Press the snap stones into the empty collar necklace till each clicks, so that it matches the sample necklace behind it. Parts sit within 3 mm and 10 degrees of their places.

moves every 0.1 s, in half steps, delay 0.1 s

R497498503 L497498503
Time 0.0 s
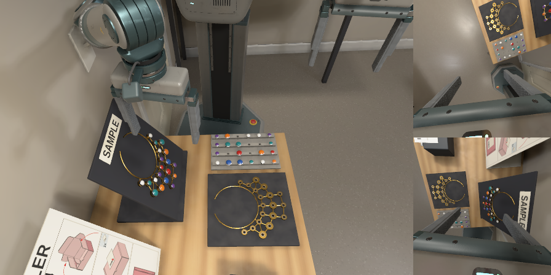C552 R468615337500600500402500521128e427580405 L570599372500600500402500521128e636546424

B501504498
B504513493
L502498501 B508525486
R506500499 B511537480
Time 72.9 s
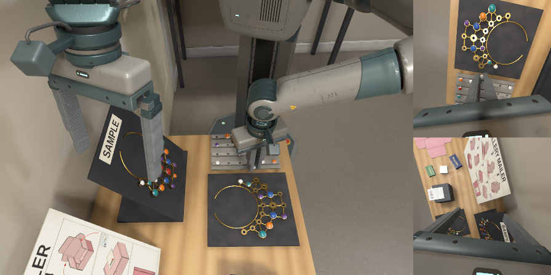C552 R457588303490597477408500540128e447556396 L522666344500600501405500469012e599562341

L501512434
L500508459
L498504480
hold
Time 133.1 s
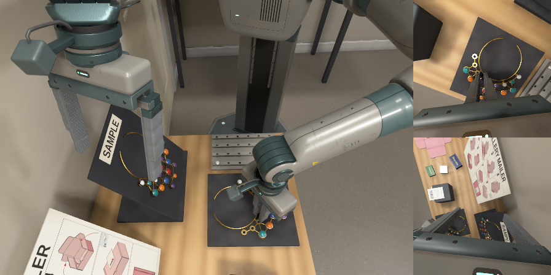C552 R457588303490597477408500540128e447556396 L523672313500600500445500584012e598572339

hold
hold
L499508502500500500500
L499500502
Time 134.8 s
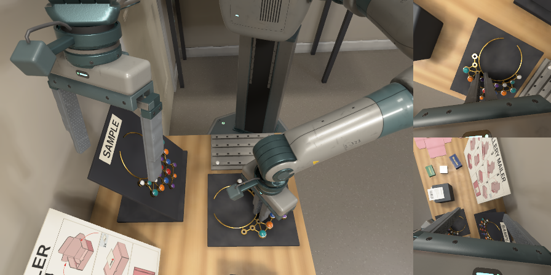C552 R457588303490597477408500540128e447555396 L523671313500600500445500584012e598572339

hold
L499502504500500500510
L499500504500500500506
L500498503
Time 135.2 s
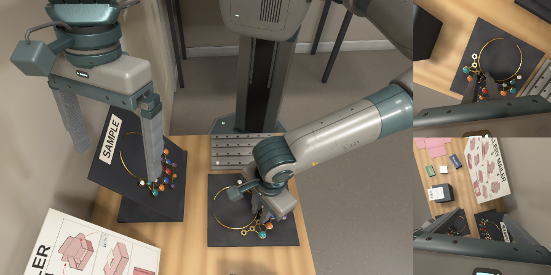C552 R457588303490597477408500540128e447555396 L523672313500600500445500584022e598572339

L500488503e490494500
L501478506
L502470520500502500500
L504472539500504500500
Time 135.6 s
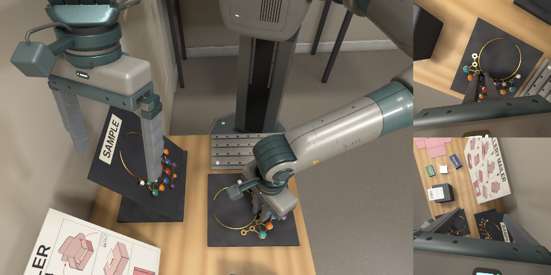C552 R457588303490597477408500540128e447556396 L523670313500600500445500584018e598571339

L507478565500508500500
L510486583500508500500
L513490598500508500500e517482504
L515494609500508500500e515480504
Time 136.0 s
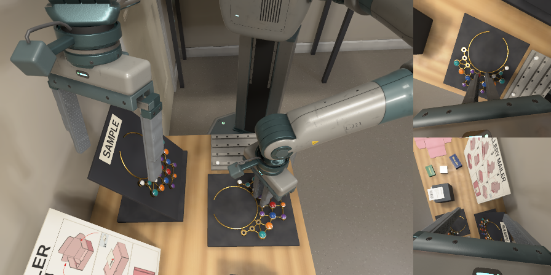C552 R457588303490597477408500540128e447556396 L525667324500600500449500586018e602567340

L514494614501508498500
L515496612501508498500
L512502600501508498500
L512508581503508500500
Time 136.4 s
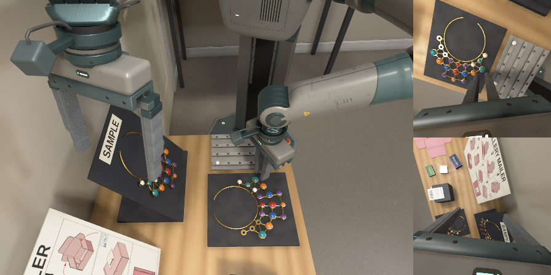C552 R457588303490597477408500540128e447555396 L527666343500600499453501588018e605564341

L506510559503506500500
L506508541503504500500
L502504522500502500500e493500499
L501500511500502500500
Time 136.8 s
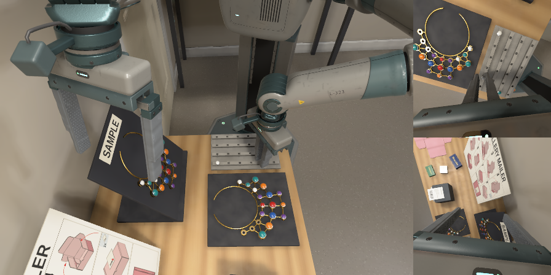C552 R457588303490597477408500540128e447556396 L529668353500600500456500590018e605565341

hold
hold
hold
L499510502
L499520502
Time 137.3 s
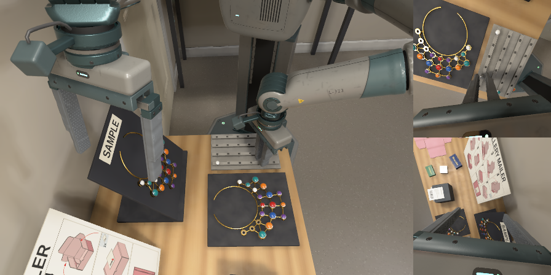C552 R457588303490597477408500540128e447555396 L529668353500600500457500590018e604564341

L500518503
hold
hold
hold
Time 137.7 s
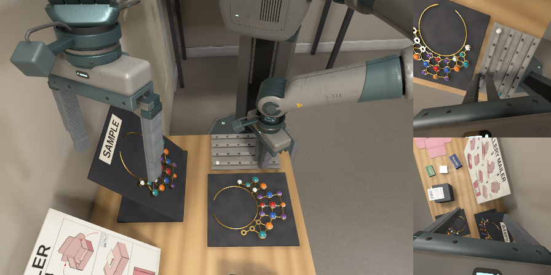C552 R457588303490597477408500540128e447555396 L529671353500600500457500590018e604566340

L499498502500500500483
hold
hold
hold
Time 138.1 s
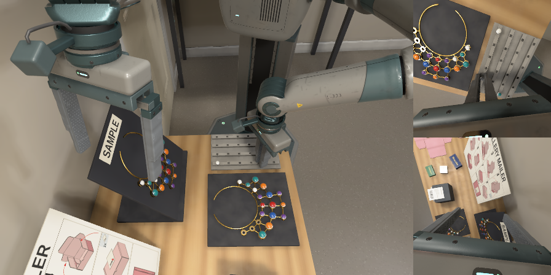C552 R457588303490597477408500540128e447555396 L529671353500600500457500590012e604566340

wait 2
L500486503
L498474499
L495468483
L492474462
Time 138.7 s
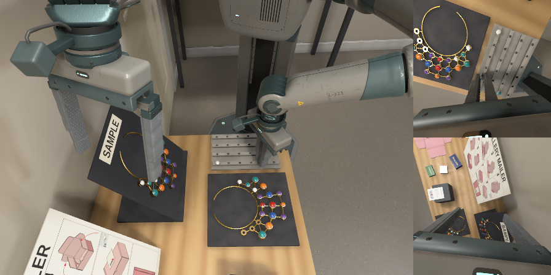C552 R457588303490597477408500540128e447556396 L528668352500600500457500590012e605564341

L487482433
L483488412e488502498
L480492394e480508497
L476496383497500500500e473510496
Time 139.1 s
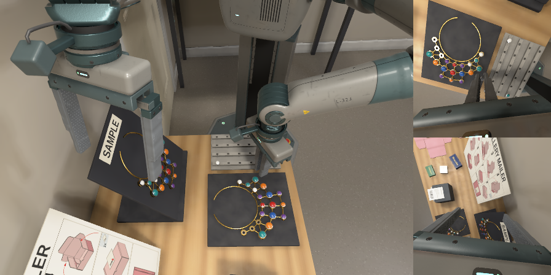C552 R457588303490597477408500540128e447555396 L526666341500600501457499590012e605564341

L475498377
L477500379
L480502394
L483508412
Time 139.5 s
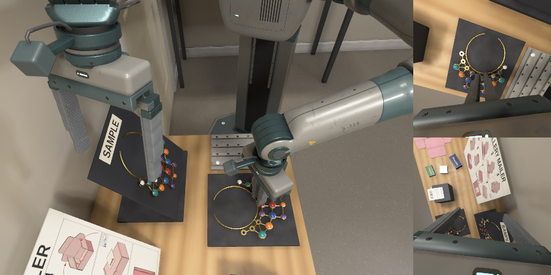C552 R456588303490597477408500540128e447556396 L522666319500600501457499590012e600567340

L488510439
L491508460
hold
L497500495
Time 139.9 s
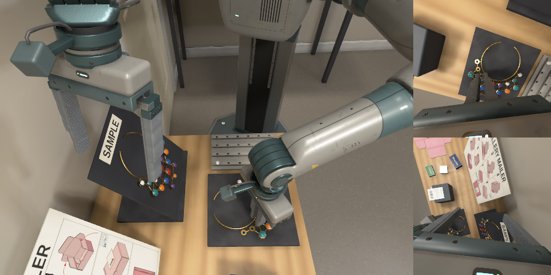C552 R457588303490597477408500540128e447556396 L520668308500600500456500590012e595571339

hold
hold
L500508503
L500516503e484512497
L500522503e486510499
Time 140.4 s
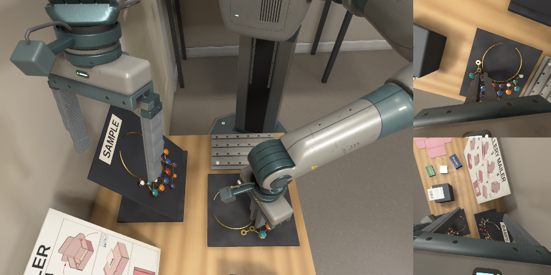C552 R457588303490597477408500540128e447556396 L520668308500600500457500590012e595571339

L497518503e486512499
L497512503
hold
L500504503
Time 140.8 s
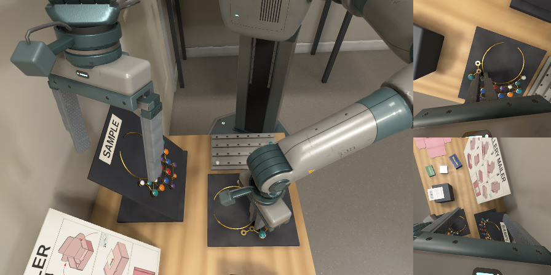C552 R457588303490597477408500540128e447556396 L520671308500600500456500590012e594572339

hold
hold
L500512503
L500518503
L500520503
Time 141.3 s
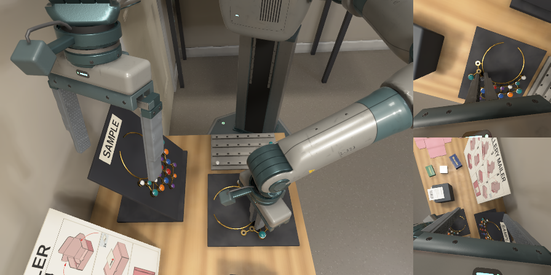C552 R457588303490597477408500540128e448556396 L520671308500600500456500590012e594573339

L500518503
L499508502
L500500503
L500498503
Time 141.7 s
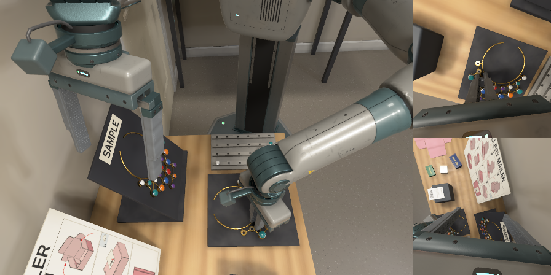C552 R457588303490597477408500540128e448556396 L520672308500600500457500590012e593573339

hold
hold
L499494502
L499490502
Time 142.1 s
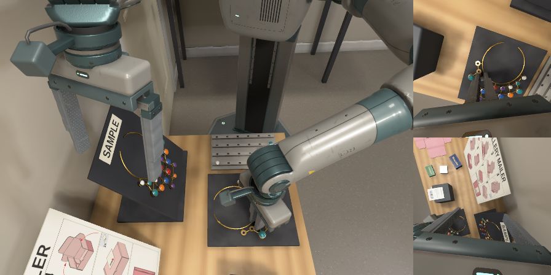C552 R457588303490597477408500540128e447556396 L520672308500600500457500590012e594573339

hold
hold
L499494504
hold
hold
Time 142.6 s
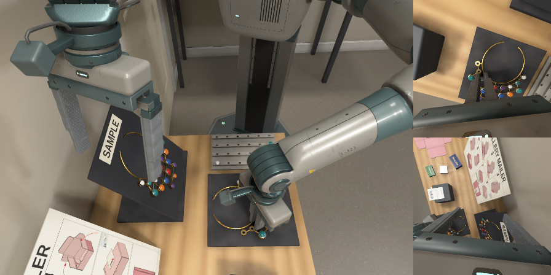C552 R457588303490597477408500540128e447556396 L520671308500600500457500590012e594573339

L500502503
L500506503
L500506503
L500502503500500500510
L499500504500500500506
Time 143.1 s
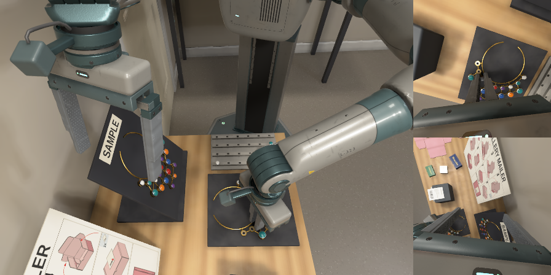C552 R457588303490597477408500540128e447556396 L520672308500600500457500590012e594573339

L500496503
L500486503
L501476506
L504474521500502500500
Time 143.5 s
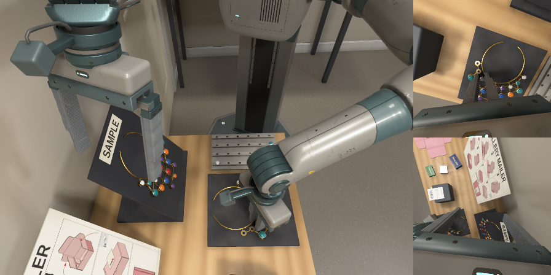C552 R457588303490597477408500540128e447556396 L520671308500600500457500590018e594573339

L509478540500504500500e512482502
L516482567500506500500e523476503
L522484587
L528488605500506500500
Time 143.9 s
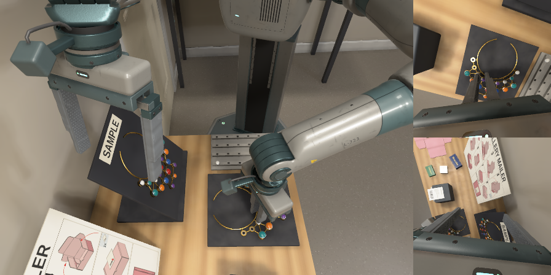C552 R457588303490597477408500540128e447555396 L522667315500600500459500591018e599568340

L529492613
L531496618501506498500e529484505
L530496619501506498500e522486505
L532496620501506498500e519484505
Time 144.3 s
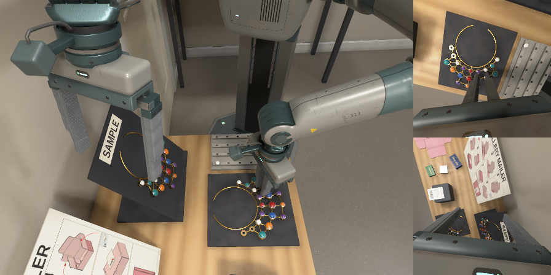C552 R457588303490597477408500540128e447556396 L527667332500600499461501592018e605565340

L532496620503506500500
L532498620503506500500
L531500618503506500500
L527506604501506498500
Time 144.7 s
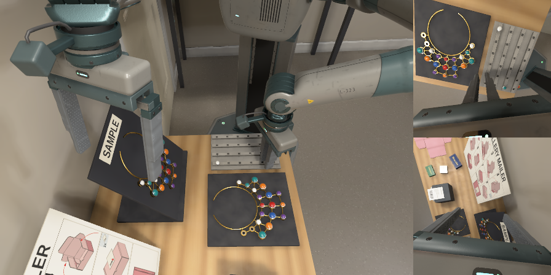C552 R457588303490597477408500540128e448556396 L532666352500600499465501594018e609563341

L522510587e487506497
L515510561501504498500
L510506542
L505502522
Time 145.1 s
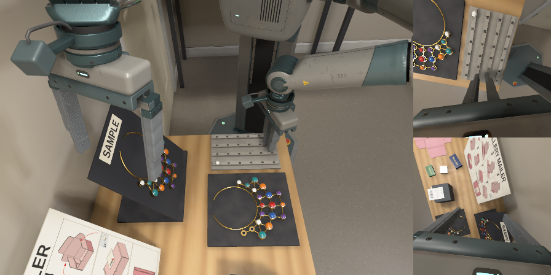C552 R457588303490597477408500540128e448556396 L537668369500600499468501595018e607564341

L501500511500502500500
hold
hold
hold
